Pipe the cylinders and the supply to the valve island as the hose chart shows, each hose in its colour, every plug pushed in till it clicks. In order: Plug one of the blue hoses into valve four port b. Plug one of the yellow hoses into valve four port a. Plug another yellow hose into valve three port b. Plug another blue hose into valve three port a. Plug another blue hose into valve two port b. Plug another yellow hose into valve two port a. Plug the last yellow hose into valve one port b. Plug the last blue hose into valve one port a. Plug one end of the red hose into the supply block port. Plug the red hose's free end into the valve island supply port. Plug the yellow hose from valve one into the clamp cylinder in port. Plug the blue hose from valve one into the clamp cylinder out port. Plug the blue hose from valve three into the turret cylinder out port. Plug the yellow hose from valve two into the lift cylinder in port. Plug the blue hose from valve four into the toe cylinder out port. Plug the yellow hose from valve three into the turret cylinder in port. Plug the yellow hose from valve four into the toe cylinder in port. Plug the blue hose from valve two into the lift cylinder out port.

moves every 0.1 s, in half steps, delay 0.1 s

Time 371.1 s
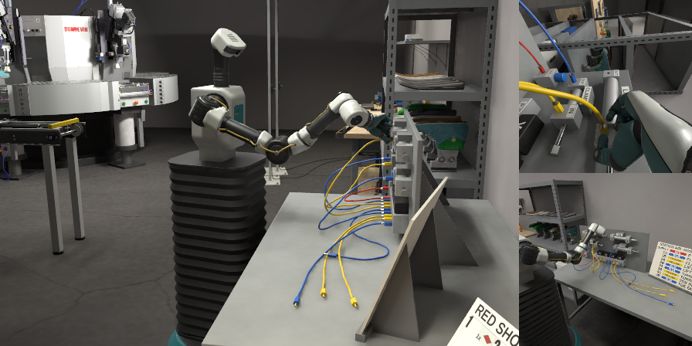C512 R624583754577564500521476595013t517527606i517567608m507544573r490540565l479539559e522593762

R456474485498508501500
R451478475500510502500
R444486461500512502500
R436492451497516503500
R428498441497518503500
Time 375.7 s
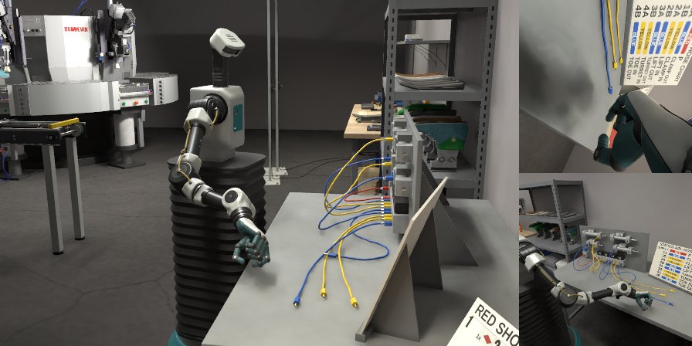C512 R492648612466562429592506461012t517528606i517566608m507544574r490540566l479539559e438610718

B502479514
B503470519
B504463524
B505458527
B505455529
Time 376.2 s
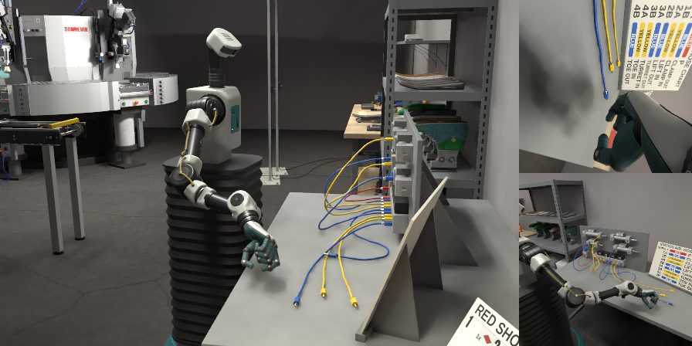C512 R502648600471562427594506467012t517528606i517566608m507544574r490540566l479539559e442610700

B505454530
B505457529
B504461526
B503466522
B503474517
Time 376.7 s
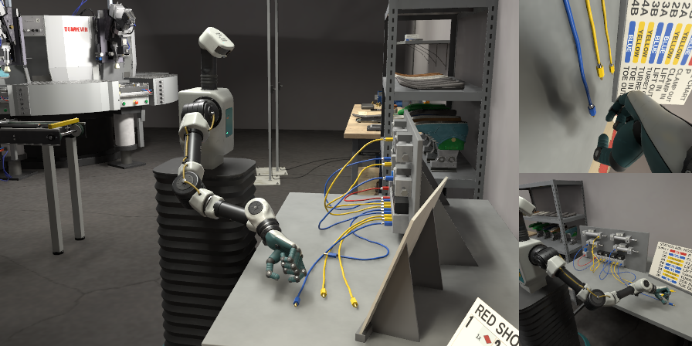C512 R519648583479562424597506477012t517528606i517566608m507544574r490540566l479539559e448610677

B502483511
B501492505
hold
hold
hold
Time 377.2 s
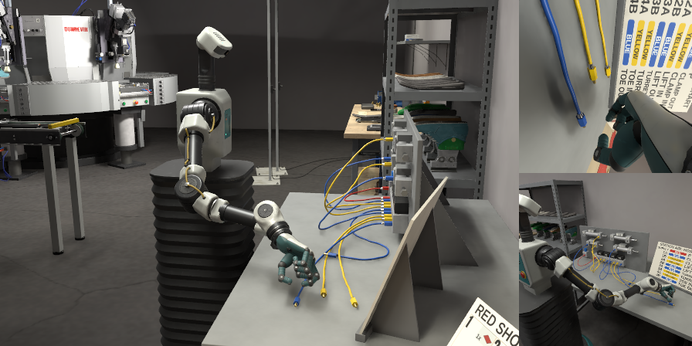C512 R525648579481562424598506480012t517528606i517566608m507544574r490540566l479539559e450610672

hold
hold
hold
hold
hold
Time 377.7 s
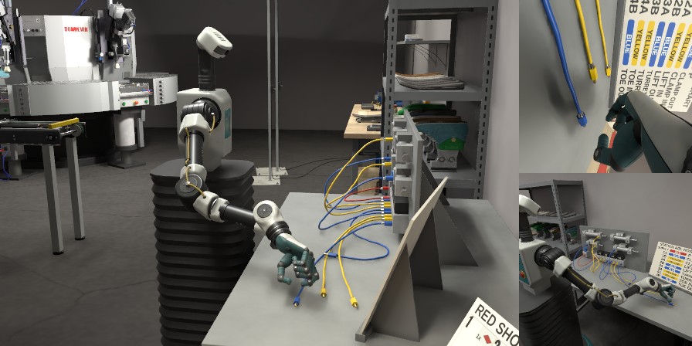C512 R524648579481562424598506480012t517528606i517566608m507544574r490540566l479539559e450610672

hold
hold
R500518502
R501538502
R501548502
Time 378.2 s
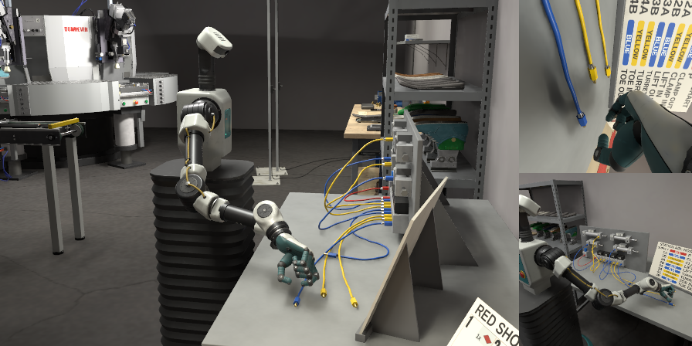C512 R524649579481562424598506480012t517528606i517566608m507544574r490540566l479539559e451610673

R500542502
R499534504
R499524504
R499512504
hold
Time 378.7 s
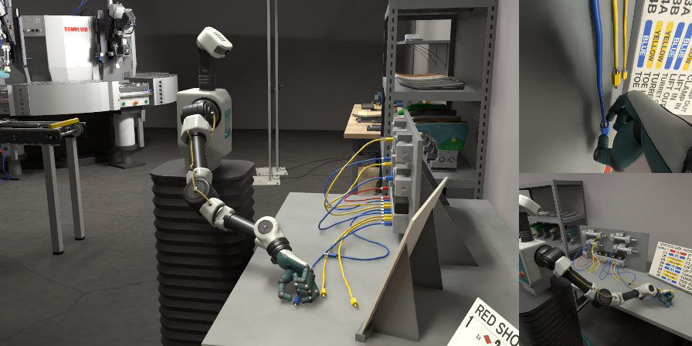C512 R525660579481562424598506480012t517528606i517566607m507544574r490540566l479539559e456614677

Ri500501500
hold
Rt500504500i500496500
hold
Rt500504500
Ri501495500
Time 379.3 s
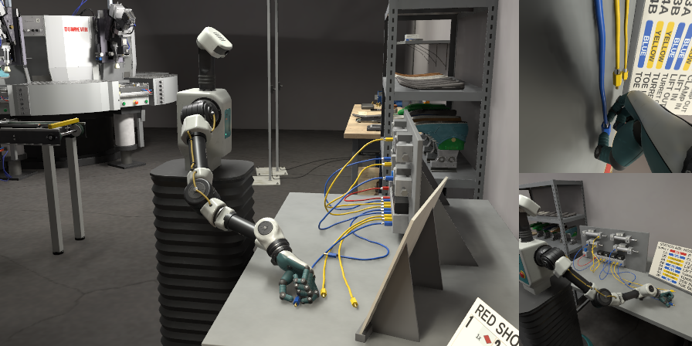C512 R525660579481562423598505480008t517531606i518564608m507544574r490540566l479539559e456614677

hold
Rt500502500i500495500
Rt501498500i500499500
Rt501506497i501493497m500500499r500500499l500501499
Rt502514492i503487492m500500497r500500497l500500498
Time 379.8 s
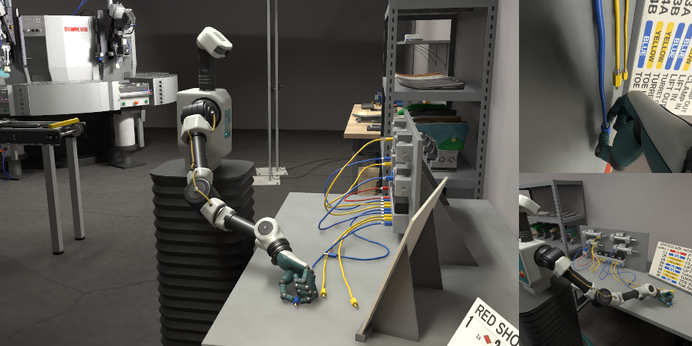C512 R525660579481562423598506480006t517532606i518561608m507544574r490540566l479539559e456614677

Rt503520489i504482489l501500497
Rt502518489m500500497r500500497l501501497
Rt502519489i503481489m500500497r500500497l501501497
Rm500500497
Rm500500497r500500497l500500498
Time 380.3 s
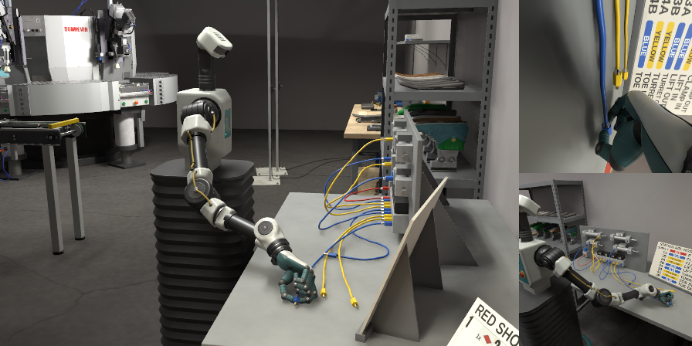C512 R525660579481562423598506480002t518534606i519559607m507544568r490540561l479540555e456614677

Rt502520488i504481488m500500497l500500498
Rm500500497r500501497l500500498
hold
Rt502520487m500501497r500501498l500501498
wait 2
R498494501r500501499l500501500
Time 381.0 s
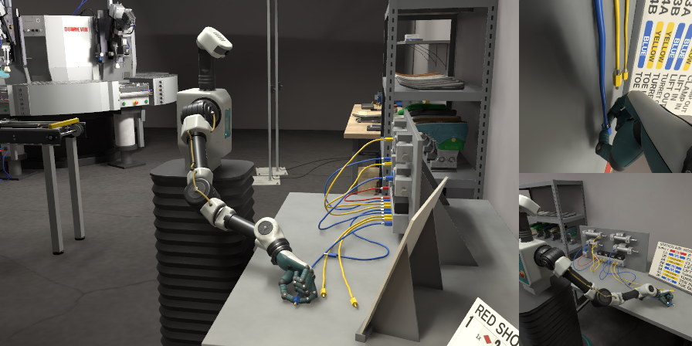C512 R525660579481562424598506480003t518534606i518559608m507545563r490541557l478541551e456614677

R498488501
R498478501
R499468504t501516490i503484490r500501499l500500499
R503462513500496500500t500511493i502488493m500501499l500501499
R507462522500494500500t500508495i501491495r500501499
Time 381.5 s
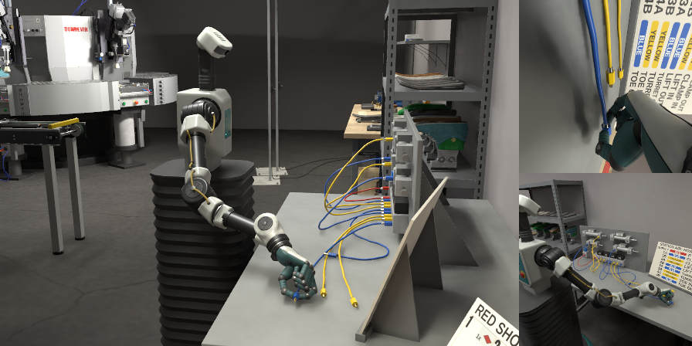C512 R525656579481562424598506480003t518534607i519559608m507545563r490542556l478542551e454613676

R512460532500492500500
R518462542502490500500m500499500l501500500
R524458552502486500500
R527456563502482500500
R533452572502480500500t501510495i502490495m500500501
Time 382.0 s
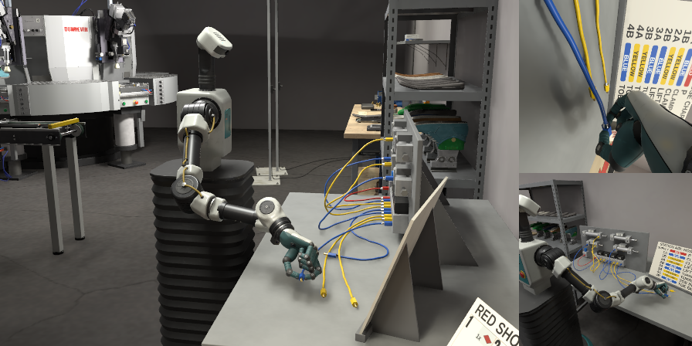C512 R530646589489562422599506490003t517534606i518559608m507545562r490543555l478543550e446611673

R538450580502478500500t501512493i503488493r499500500l500499501
R540448585502474500500t501514492i503487492
R540450585504472499500t502516490i502485490
R540450585504472499500t503517490i499484489
R542452585504470501500t504519488i500482487
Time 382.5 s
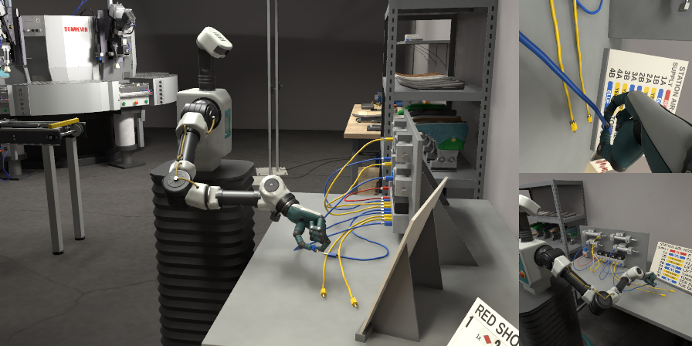C512 R540634610506563423599506513002t516534606i520559608m507545563r489543555l478542551e439606670

R542454587504470501500
R542454585504470499500
R544454586502468499500t503518489i503483489
R544454586502466500500t503519488i503483488
R544456586504468501500t503520487i503482487
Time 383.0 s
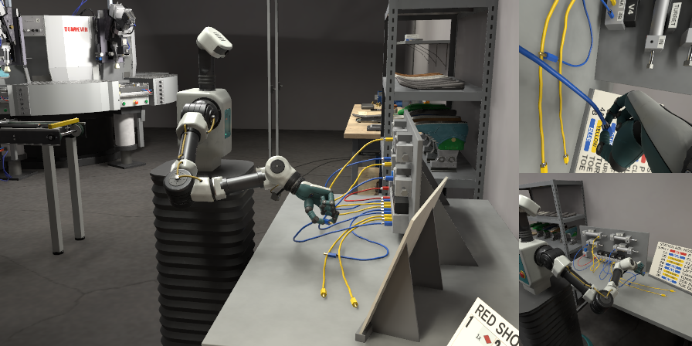C512 R553622635529565430590506543003t517534606i518559608m507545563r489543555l478542551e442606670

R544456586504468501500
R544456586504466499500
R544456586504466499500
R544456586504468501500
R546458586504468501500
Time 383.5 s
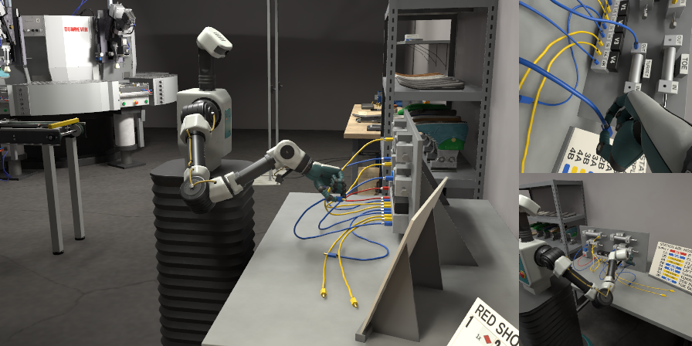C512 R565611658548567443574505568003t517534606i519559608m507545563r489543555l478542551e458614676

R546458586504468501500
R546458586502468499500
R549458585502470499500
R547460584504470501500
R547458584504472501500
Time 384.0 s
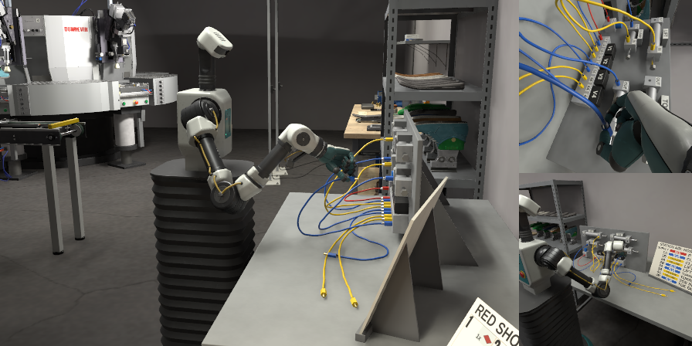C512 R579601680562568461551503586003t517534606i519559608m507545563r489543555l478542551e482618691

R547460584502474500500
R549460585502474500500
R551460585502474500500
R551462583502476500500t504518489i503483489
R554462582502480499500t504517489i503484489
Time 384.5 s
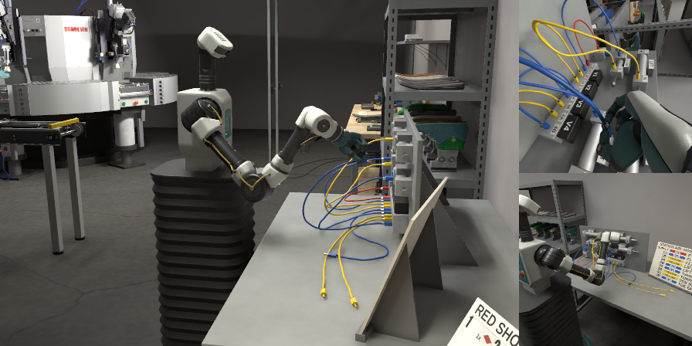C512 R592592703569569478530501595003t517534606i519559608m507545563r489543555l478542551e504613709

R555466576502484499500t503513493i502488493m500500499r500501499l500501499
R555470570502486500500t502509495i502492495
R553478553t501511494i502490494
R548486537t501510495i501491495
R530492520t501512493i501489493r500500501l501499501
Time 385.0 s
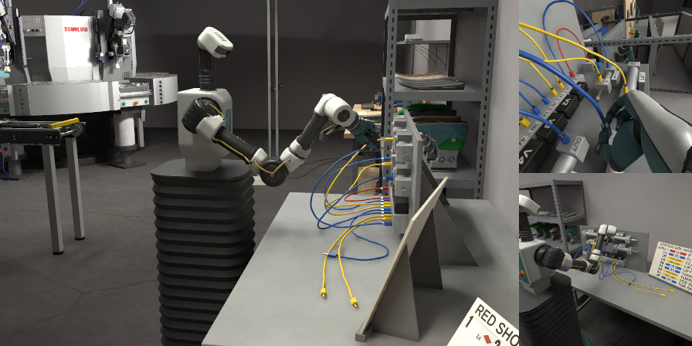C512 R606586717570570485520500598003t518534606i519558608m507545562r490544555l477543550e516604722

Rt501514492i502487492m500500501
Ri503488493
Rt501509495i502492496m499500500r500500499
Ri499492495r500500499
Rt502508496
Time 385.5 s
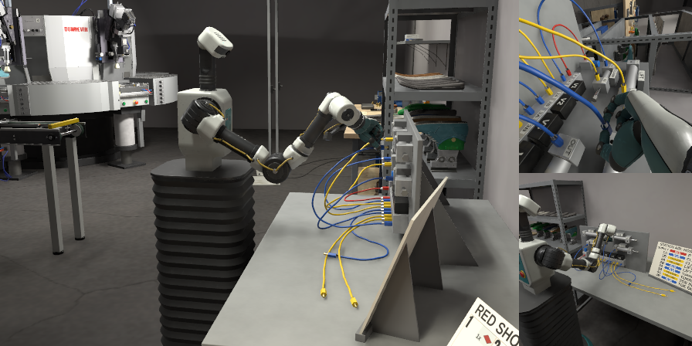C512 R608586719570570485521500598002t517534606i521558608m506545562r490543555l478542551e518602725

hold
hold
hold
hold
R510496501
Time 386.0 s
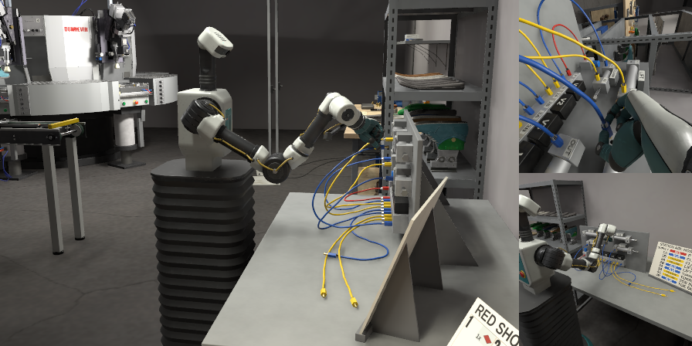C512 R608586719570570485521500598003t518534606i518559608m506545562r490543555l478542551e518602725

R523496498
R523496498
R515496500
R508496500
R506496501
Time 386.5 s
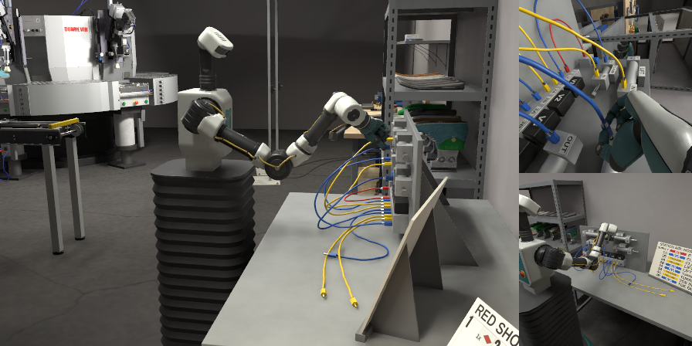C512 R613586718570570485521500598003t518534606i518559608m506545562r490543555l478542551e520598724

R503496503
hold
hold
R500496502
R500494502t501510495i502491495m501500500
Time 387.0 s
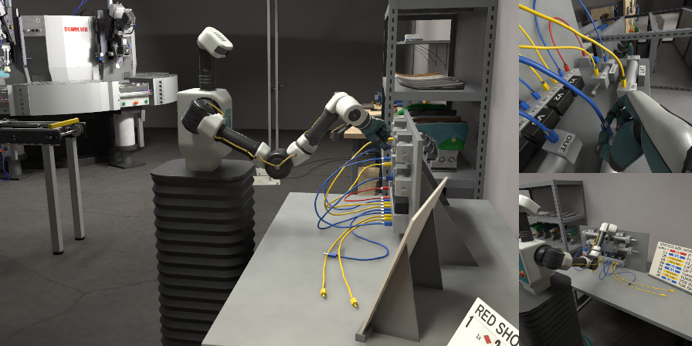C512 R614586718570569485521500598003t518534606i518558607m506545562r490543555l478542551e520598724

R502490500t501512494i502489494
R502490500t501514492i502487492
R502492500t501516491i503485491
Rt501518489i501484489
R500496506t502520488i499483488
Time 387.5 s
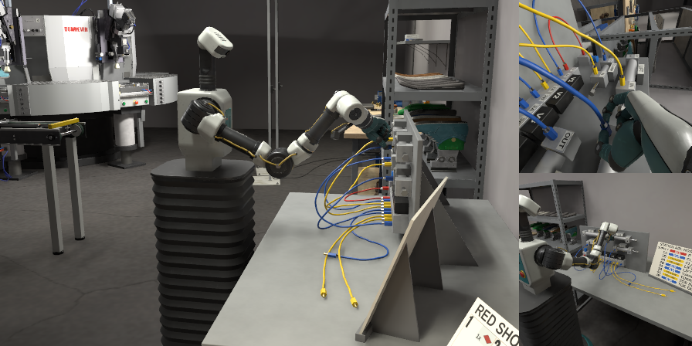C512 R614585717570570485521500598003t518534606i522558607m507545562r490543555l478542551e520597724

hold
hold
hold
hold
R500496500
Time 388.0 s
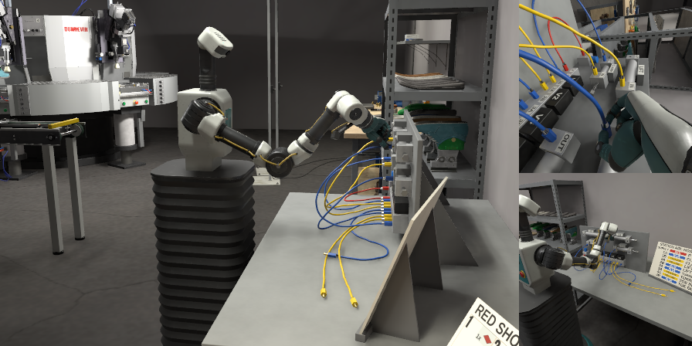C512 R614585718570570486520500598003t518534607i518558608m507545562r490543555l478542551e520597724

R504496499
R508496500
R511496499
R515496498
R517496496
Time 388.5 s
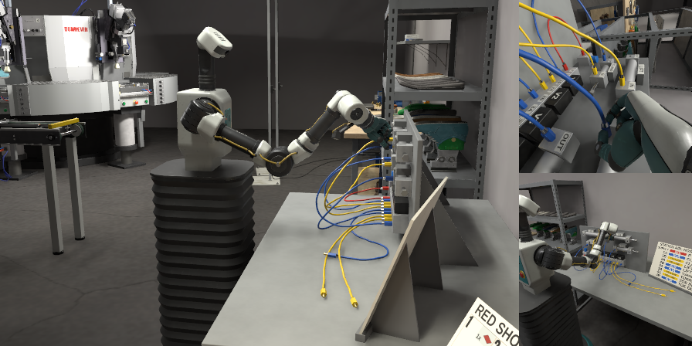C512 R615585718570570486520500598003t520534606i518558607m507545562r490543555l478542551e521596724

R519498497
R521498497
R519498497
R517498498
hold
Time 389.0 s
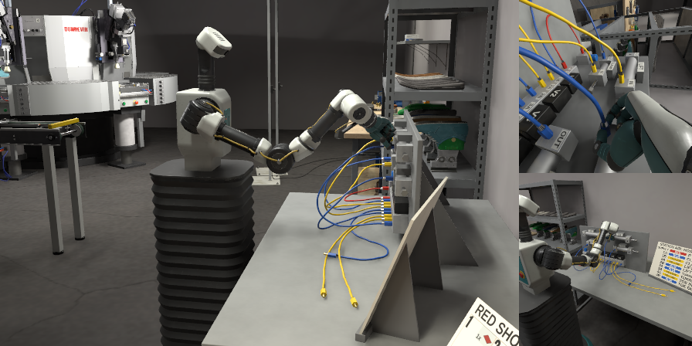C512 R617585717570570486520500598003t522534606i519558607m507545562r490543555l478542551e522594723

hold
hold
R506498501
R497498503
R495498505
R492498506
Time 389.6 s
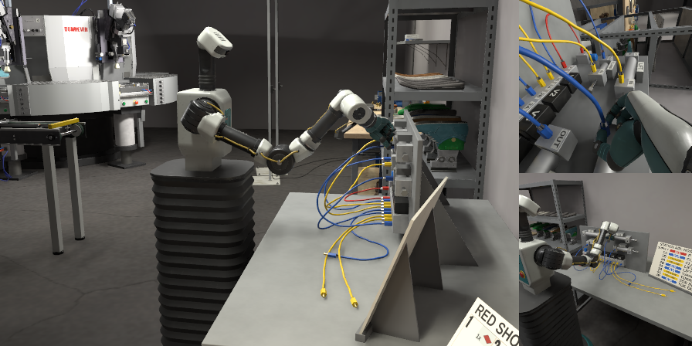C512 R617584717571569485521500598003t522534606i518558607m507545562r490543555l478542551e522595724

R492498506
hold
hold
R499498504t499511494i502490494
R501498504t501500500i500499500
R503498503t500498500i500502500
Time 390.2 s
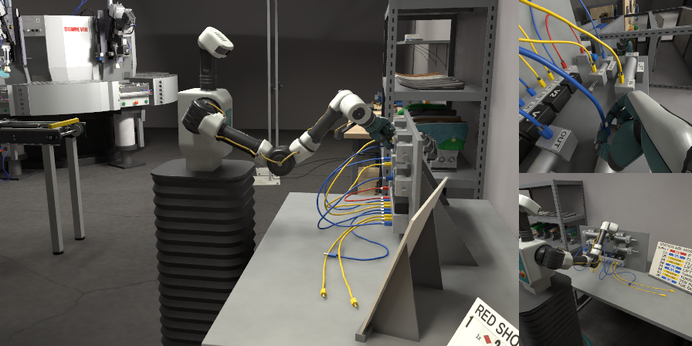C512 R617585717570569485521500598003t521534606i518558608m507545562r490543555l478542551e522595724

Rt500495500i499504500
Rt499493501i499509500m500499503r500499502l500499501
Rt497493501m500499506r500498506l501497503
R497496503t497498500i500504500m500500507r500499505l500499504
R495494503t497501499m499500506r500497505l501499503
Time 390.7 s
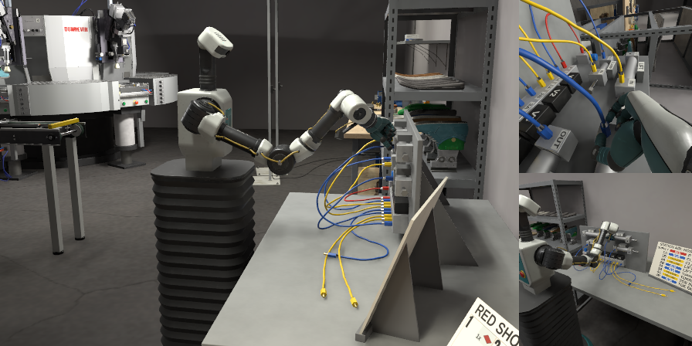C512 R618585717570570485520500598014t520526607i517566608m507544565r490542558l478540552e522594724

R483484502498502500500m499500505r500499506l500501504
R469472498498506500500m500499504l501499504
R459470490500510500500r500500502l501499504
R454470478500510500500m500500502r500500501
R445472463498514500500l500500501
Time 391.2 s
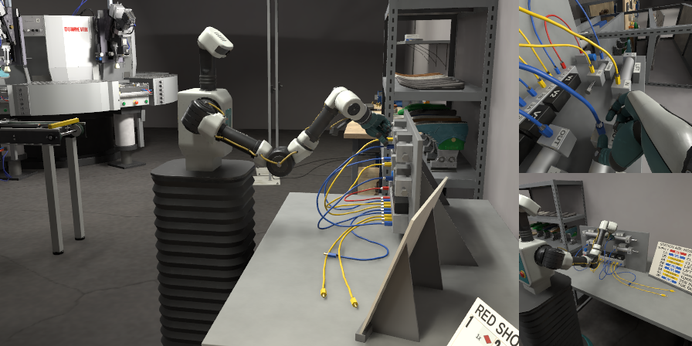C512 R612581716570569482524500597013t517527606i518567608m506543573r490540566l479539559e521596724

R439476449498518501500
R435484438498520501500
R434488427498524500500
R433494421498526500500
R436500420498528501500
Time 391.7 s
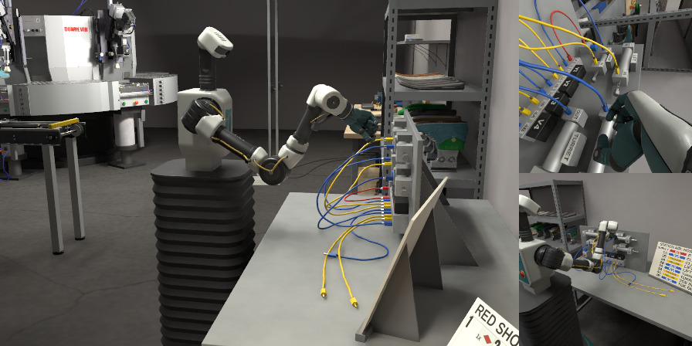C512 R597576701566569470540501592013t517527606i518567608m506544574r490540566l479539559e514602713

R438508418496528501500
R441512415496530501500
R443516415498532500500
R447520416498532500500
R447526414496532499500
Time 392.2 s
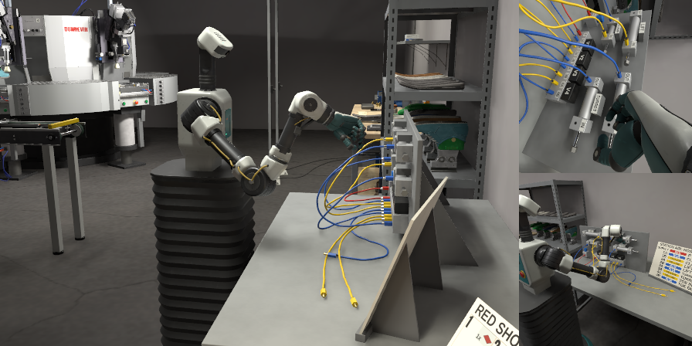C512 R581579677556568452563503578013t517527606i518567608m506544574r490540566l479539559e499608695

R451530415496532501500
R453534416496534501500
R457538417496534499500
R459544417496534499500
R461548418496532499500
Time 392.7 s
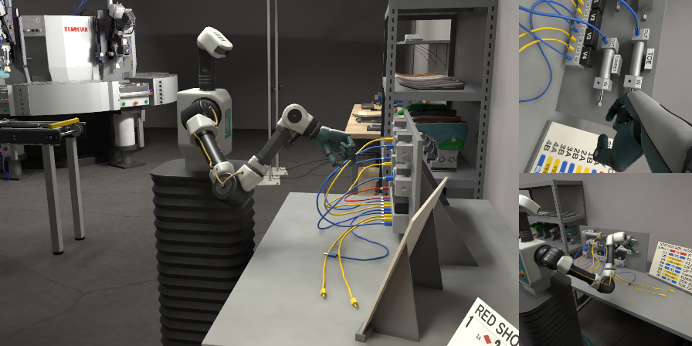C512 R568588653539566436583505555013t517527606i518567608m506544574r490540566l479539559e477610679

R463550418496532501500
R463554418496532501500
R466556421496532499500
R468560422496530499500
R470562422496530499500
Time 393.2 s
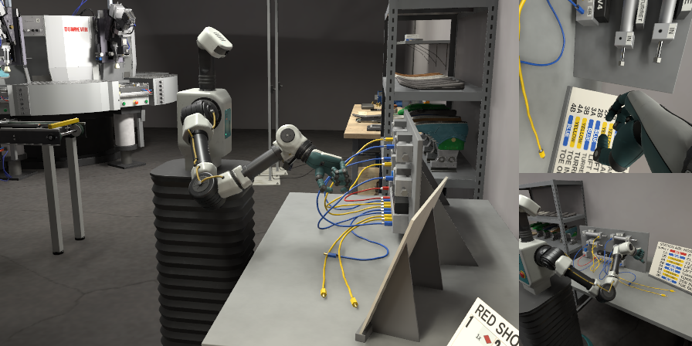C512 R557603631518564426596506529013t517527606i518567608m506544574r490540566l479539559e460608672

R472564425496528501500
R475568428496528501500
R475572428496526499500
R476574430496524499500
R478576431498522500500
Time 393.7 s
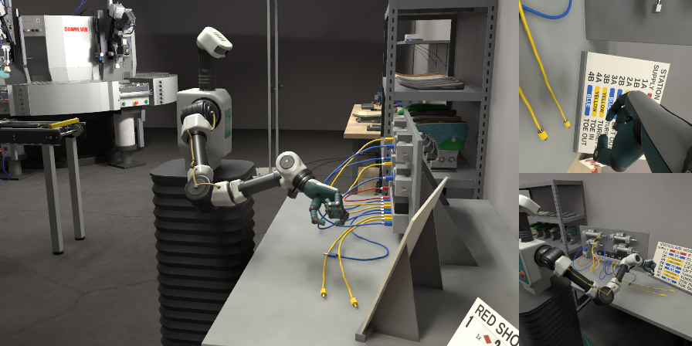C512 R550621610499563422600506503013t517527606i518567608m506544574r490540566l479539559e457612674

R481578437498516500500
R483580444498510500500
R486578457498506500500
R492568473
R497540489
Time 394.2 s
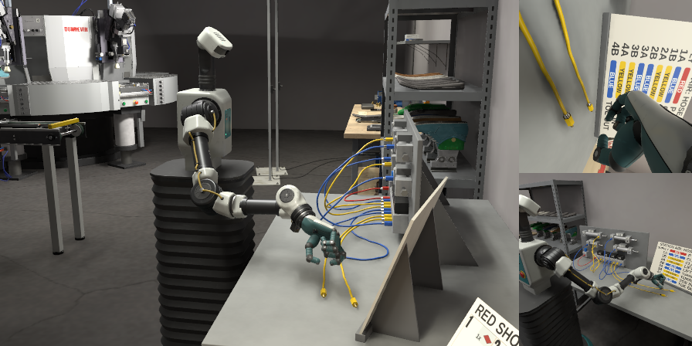C512 R544642593488562422599506490013t517527606i518567608m506544574r490540566l479539559e462615678

R498512500
R499496504
hold
hold
hold
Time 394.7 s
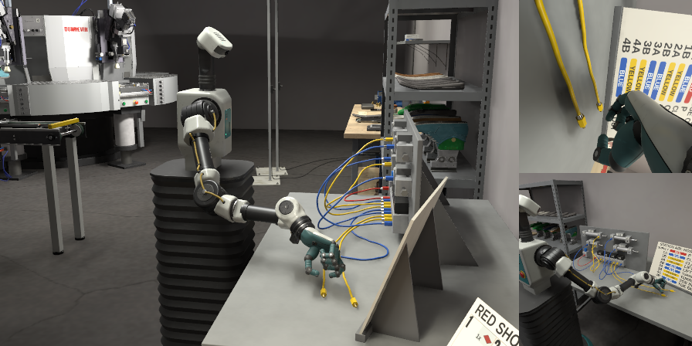C512 R544648591488561422599506490013t517527606i518567608m506544574r490540566l479539559e463616680

R500516502500498500500
R498536500
R498546501
R498540501
R497534503
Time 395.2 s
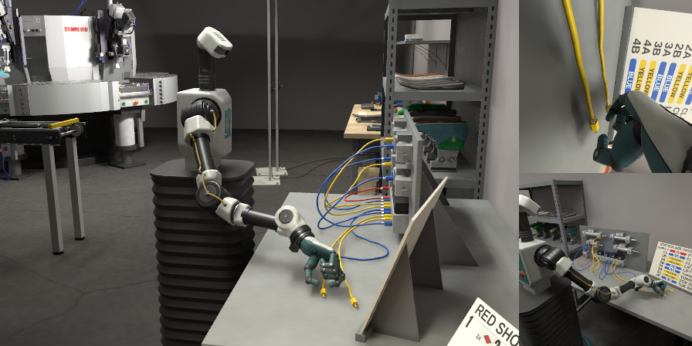C512 R544657591489562422599506491013t517527606i518567608m506544574r490540566l479539559e466618682

R498524501
R500510502
hold
hold
Rt500505500i500496500
hold
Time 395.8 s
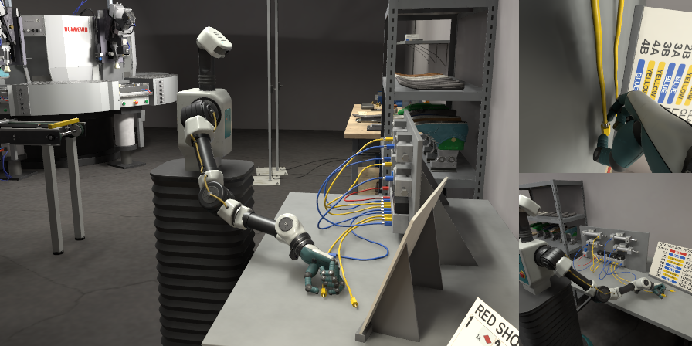C512 R544660591489561422599506491013t517527606i518566607m506544574r490540566l479539559e467618683

R497500503i500495500
Rt500502500i500495500
Ri501495500
Rt500498500i501495500
Rt500501498i500497498
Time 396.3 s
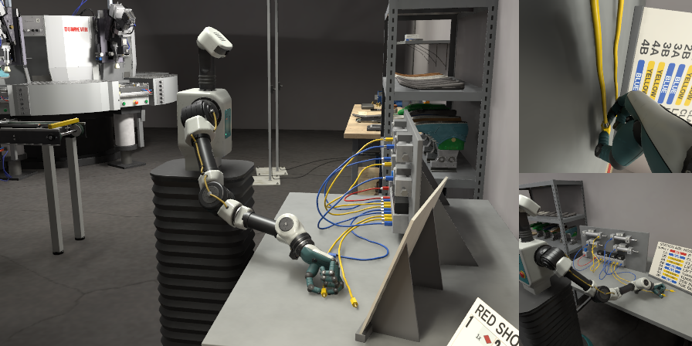C512 R544660591489561422599506491005t517532607i518561608m506544574r490540566l479539559e467618683

Rt501511494i502491494m500500497r500500498l500501498
Rt502519490i503485490r500500497l501500497
Rt503519490i504483490m500500497r500500497l501501497
Rt502520489i503482490m500500497r500500497l501501498
Rm500500497r500500497l501500498
